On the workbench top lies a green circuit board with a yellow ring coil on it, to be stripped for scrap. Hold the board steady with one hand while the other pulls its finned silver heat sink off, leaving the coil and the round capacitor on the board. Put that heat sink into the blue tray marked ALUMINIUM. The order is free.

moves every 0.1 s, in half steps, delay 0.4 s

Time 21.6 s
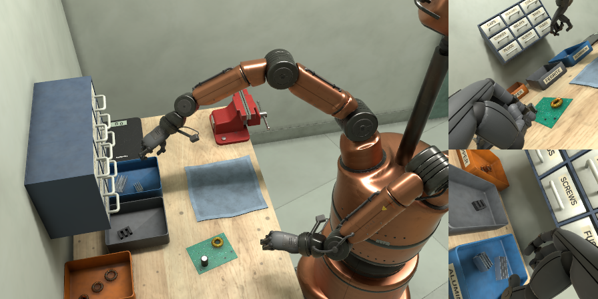C546 R435786516476597504420482442021t513516591i514563592m505536562r491534555e535719540 L523798441452582531587550503000t518463567i515461604m505464562r492466556e620724445

hold
hold
hold
hold
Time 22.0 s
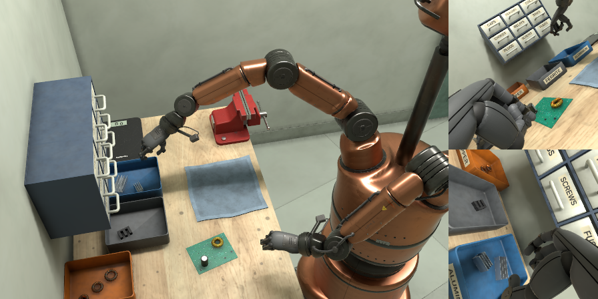C546 R435786515476597504420483442021t513516591i514563592m505536562r491534555e535719540 L523798441452582531587550503000t518463567i515461604m505464562r492466556e620724445

hold
hold
hold
hold
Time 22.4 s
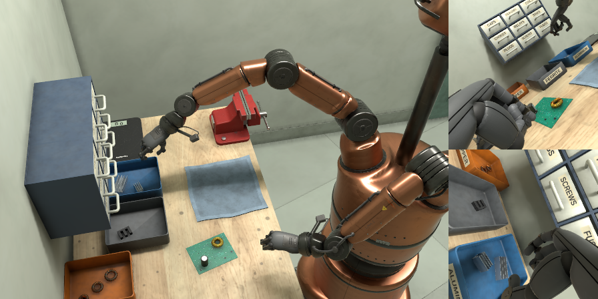C546 R435786515476597504420483442021t513516591i514563592m505536562r491534555e535719540 L523798441452582531587550503000t518463567i515461604m505464562r492466556e620724445

done
